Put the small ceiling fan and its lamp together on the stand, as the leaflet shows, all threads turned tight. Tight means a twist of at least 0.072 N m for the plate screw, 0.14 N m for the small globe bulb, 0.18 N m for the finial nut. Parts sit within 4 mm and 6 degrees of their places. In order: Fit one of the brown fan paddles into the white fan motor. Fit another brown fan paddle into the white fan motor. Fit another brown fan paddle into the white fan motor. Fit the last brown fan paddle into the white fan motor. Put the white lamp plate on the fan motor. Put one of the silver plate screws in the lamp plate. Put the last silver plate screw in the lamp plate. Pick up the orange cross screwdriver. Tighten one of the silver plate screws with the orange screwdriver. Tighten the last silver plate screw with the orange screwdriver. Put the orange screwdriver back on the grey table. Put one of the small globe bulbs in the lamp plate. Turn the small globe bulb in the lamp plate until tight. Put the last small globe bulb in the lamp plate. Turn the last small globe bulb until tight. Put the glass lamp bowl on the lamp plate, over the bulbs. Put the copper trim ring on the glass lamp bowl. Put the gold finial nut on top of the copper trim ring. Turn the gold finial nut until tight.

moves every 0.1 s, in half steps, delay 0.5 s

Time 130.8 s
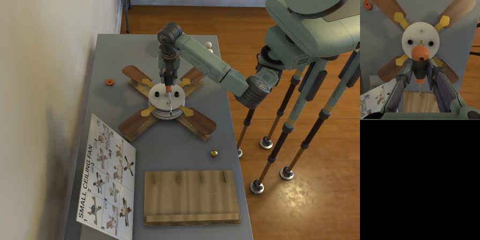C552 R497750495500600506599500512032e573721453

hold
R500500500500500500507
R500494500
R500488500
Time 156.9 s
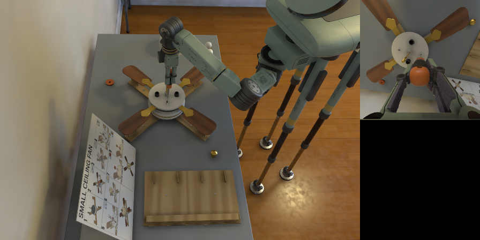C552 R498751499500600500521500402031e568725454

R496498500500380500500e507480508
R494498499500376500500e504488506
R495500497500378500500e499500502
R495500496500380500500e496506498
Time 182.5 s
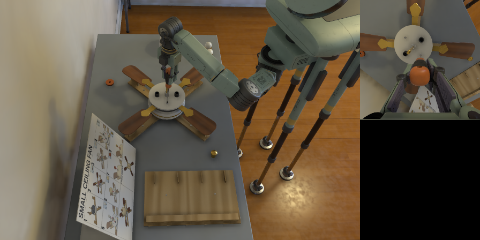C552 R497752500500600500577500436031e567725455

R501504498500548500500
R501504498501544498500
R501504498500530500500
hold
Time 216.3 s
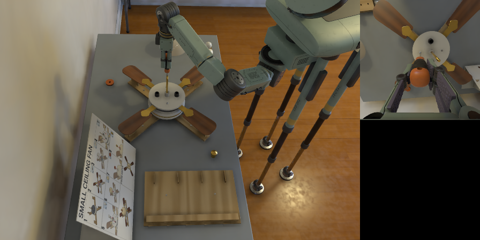C552 R494751523500600500497500400031e555724466

R504498497500380500500e508494497
R502500496500376500500e504498497
R503500499500378500500e500504496
R504500500500380500500e504500497
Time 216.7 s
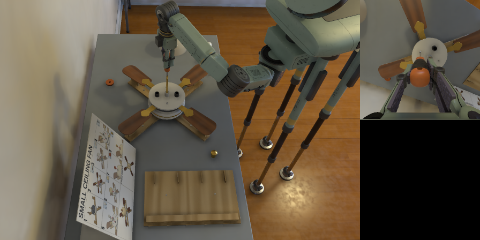C552 R494750523500600500556500417031e557719466

R504500500500380500500e503500499
R504498502500378500500e503498499
R504500502500376500500e503496499
R503500504500378500500e500500500
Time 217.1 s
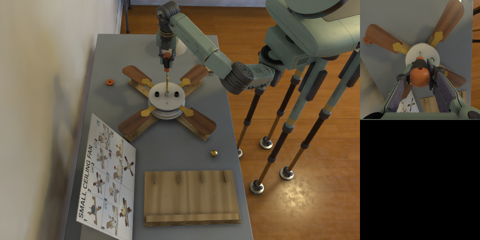C552 R495750522500600500600500492031e560716466

R503500504500380500500e502500501
R501500503500376500500e501498503
R501498503500380500500e496504500
R500498504500378500500e493506501
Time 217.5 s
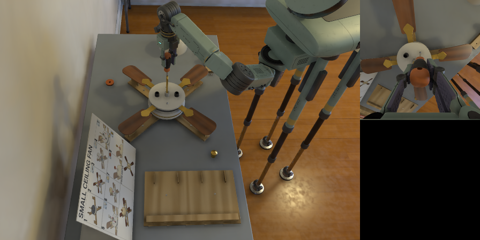C552 R496750522500600500561500580031e561716465

R500500504500378500500e496500503
R498500504500376500500e498496504
R496500503500382500500e495504502
R496508503500400500500
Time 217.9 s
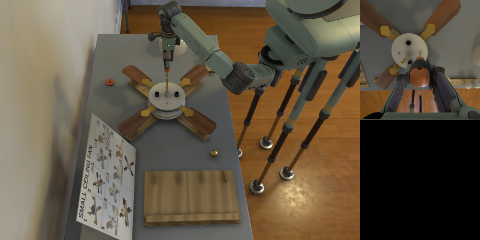C552 R496750523500600500488500599031e561716466

R497514501500426500500e498504499
R500510500500484500500e492518494
R501506498500540500500e486526493
R503504499500584500500
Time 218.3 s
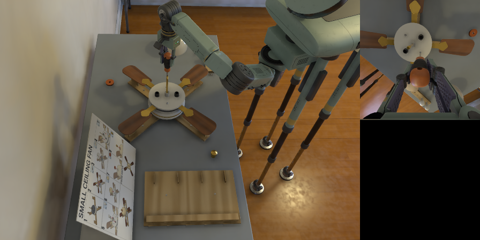C552 R496750523500600500415500552031e560716466

R504504497500608500500
R502504496501620498500
R500504496501620498500e489524495
R502504496501620498500e495514496
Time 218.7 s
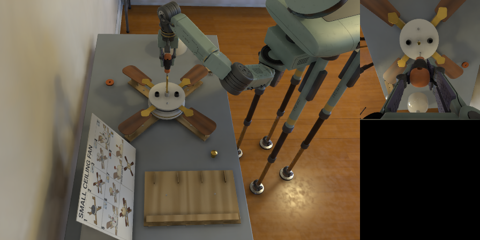C552 R495751524500600500400500506031e559718466

R502504496500620500500e500506496
R500504496500620500500e504500497
R497504496501620498500e500502500
R497504496501622498500e500502500
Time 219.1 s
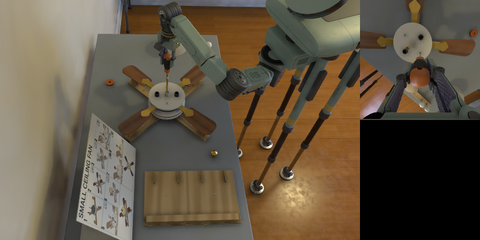C552 R496751523500600500436500577031e555725464

R496504498498624499500e500498500
R496504498500620500500e498502499
R496504498500622500500e497502501
R496504498500620500500e497504501
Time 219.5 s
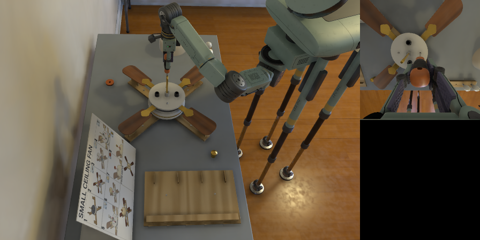C552 R496752522499600500516500599031e555726464

R496504500500620500500e496500503
R495504502498620499500e494502504
R496504503498620499500e501494503
R496504503500620500500e496502503
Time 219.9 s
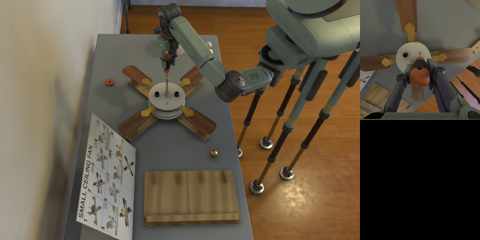C552 R495752522500600500580500560031e555726464

R499504502500622500500e503500499
R498504504500620500500e495506502
R498504504500616500500e499498502
R499504502500602500500e500500500
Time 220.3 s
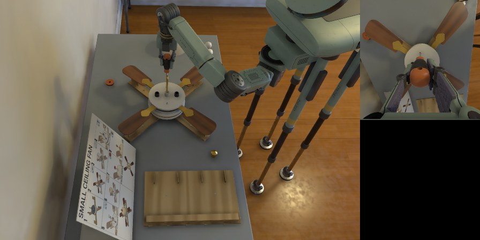C552 R495752522500600500597500477031e554726464

R501504503500580500500
R500504500500546500500
R500504500
hold
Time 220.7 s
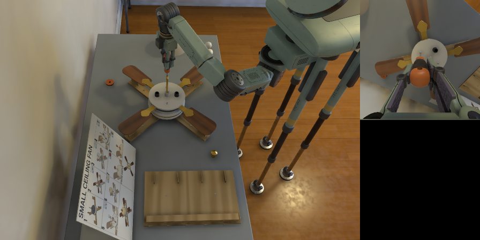C552 R494752523500600500537500407031e554725465

hold
R500496500500488500500
R500488500500468500500
R501488498500432500500
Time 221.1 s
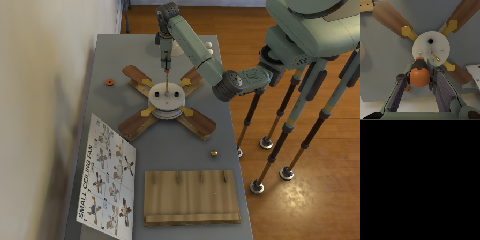C552 R494752523500600500491500400031e553727465

R502494496500398500500
R500498496500382500500
R500498496500378500500
R502498496500380500500e517476502
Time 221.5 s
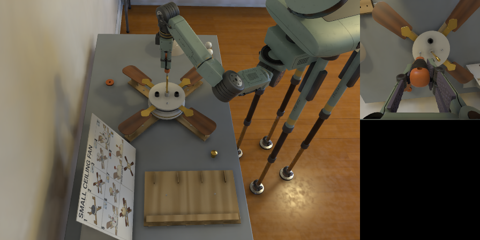C552 R494752523500600500493500400031e553726465

R504500497500378500500e512488499
R503500499500378500500e508496497
R503500499500380500500e500506496
R503500499500376500500e504500497
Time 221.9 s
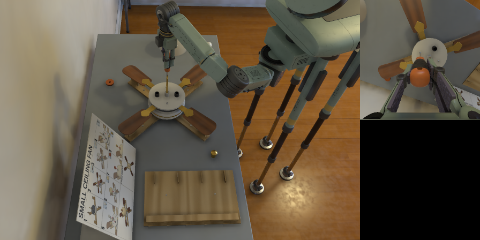C552 R494750523500600500556500417031e557720466

R503500499500376500500e504500497
R504498502500380500500e503498499
R504500502500380500500e503496499
R504500502500376500500e498502499
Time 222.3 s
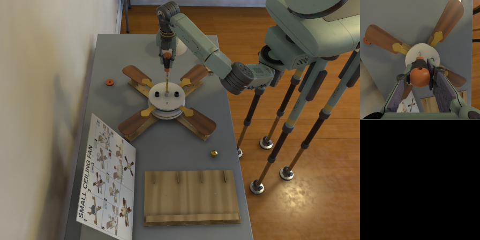C552 R495750522500600500600500490031e560716466

R503500504500378500500e500500500
R500500504500378500500e501496503
R501498503500378500500e496502503
R501498503500376500500e493506501
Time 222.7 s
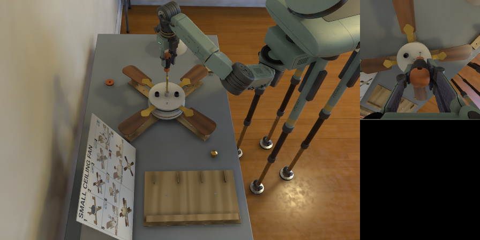C552 R495750522500600500570500571031e560716466

R498500504500376500500e496500503
R498500504500378500500e496500503
R498502504500382500500e498498504
R497506501500396500500e494508499
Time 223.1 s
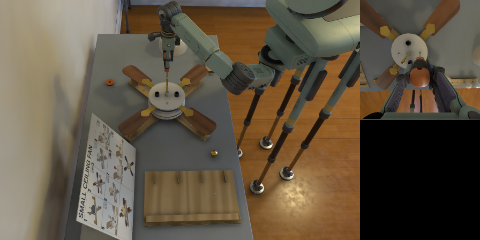C552 R496750523500600500478500597031e560716466

R497512501500420500500
R499510502500456500500
hold
hold
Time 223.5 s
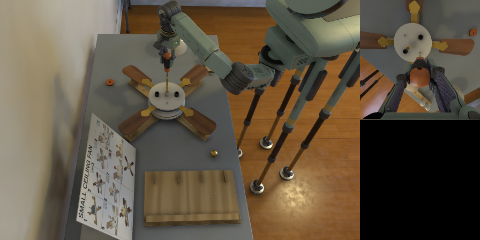C552 R496750524500600500410500544031e560716466

R498500499501500498500
hold
hold
R503502499500526500500e492518494
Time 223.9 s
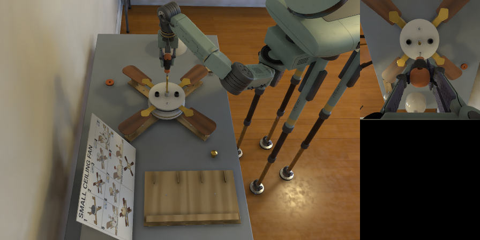C552 R495752524500600500400500498031e560716466

R503504499502554501500
R503504499500580500500
R501504498501598498500
R501504498501606498500
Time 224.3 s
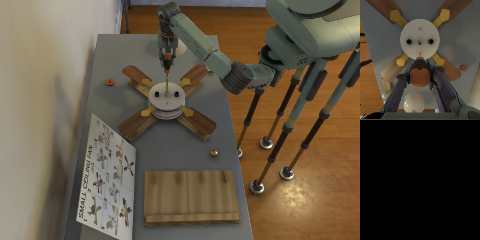C552 R495752524500600500400500496031e560716466

R502504496501606498500e489524495
R501504498500608500500e495514496
R501504498500608500500e495512497
R499504497501606498500e498504499
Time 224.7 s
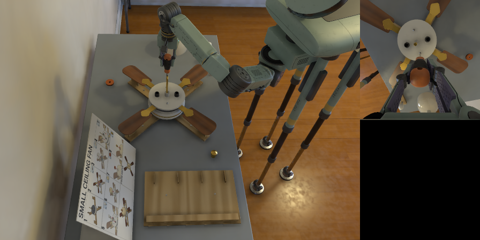C552 R496752524500600500405500530031e558720465

R499504497501606498500e501504498
R499504497500606500500e504500497
R499504497500606500500e499504497
R499504497501592498500e505494498
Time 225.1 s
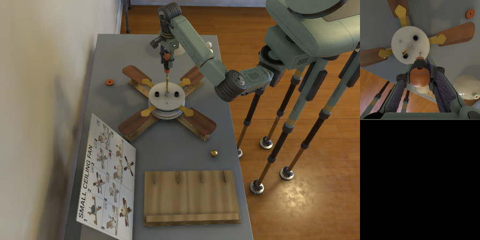C552 R496752523500600500453500588031e555725464

R498504499501576498500
R498504499500560500500
R498504499500554500500e493510501
R498504499500552500500e504492500
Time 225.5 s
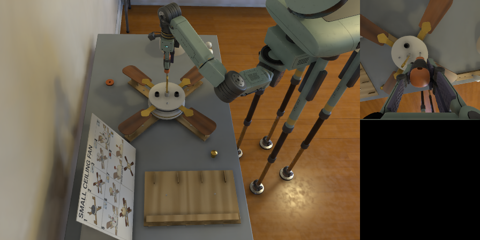C552 R496752523500600500527500596031e555726464

R498504499500552500500e507490499
R498504499500552500500
R497504501498554499500
R497504501498552499500e501494503
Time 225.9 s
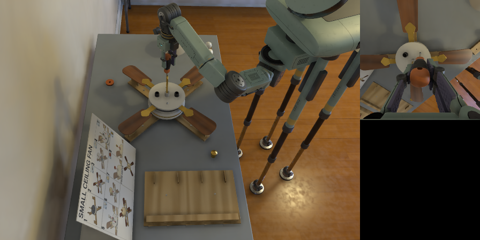C552 R495752522500600500575500566031e555726464

R498504499500550500500e506488501
R498504499500550500500
R498504499500552500500
R497504501500552500500e496506500
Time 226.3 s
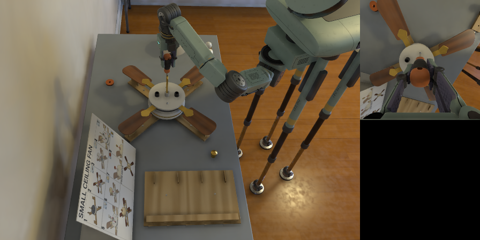C552 R495752522500600501596500529031e554727464

R497504501500552500500e506490501
R497504501500552500500
R497504501500554500500
R499504502500554500500
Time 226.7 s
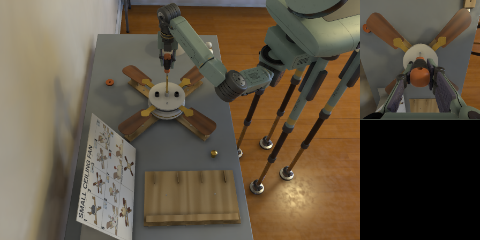C552 R495752522500600500600500497031e555726464

R500504500500550500500e501500498
R500504500500538500500e507488499
R500504500500526500500e509486500
R499504502500520500500
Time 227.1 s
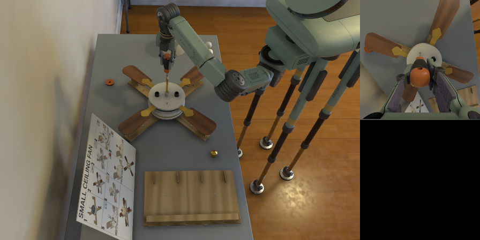C552 R495752522500600500592500461031e555725464

R499504502500520500500
R500500500500496500500
hold
hold
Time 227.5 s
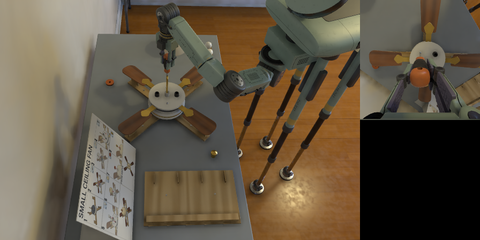C552 R494752522500600501574500433031e554726464

hold
hold
R500494500
R500488500
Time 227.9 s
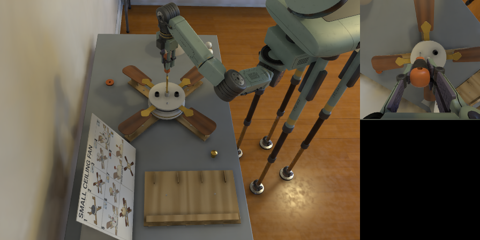C552 R494752523500600500569500428031e555725465

R499480506
R502472514500502504500
R503472535497508510500
R508478557497516516500
R510494585494522522500
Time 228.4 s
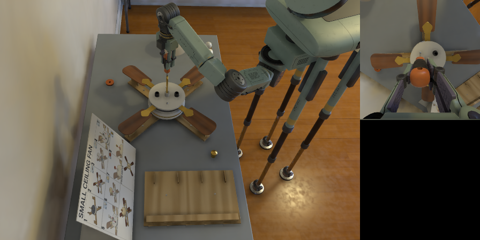C552 R494751522500600500571500429031e555725465

R513512602492526525500
R515528612491530529500
R518542615490530531500
R518552611488530530500e455514547
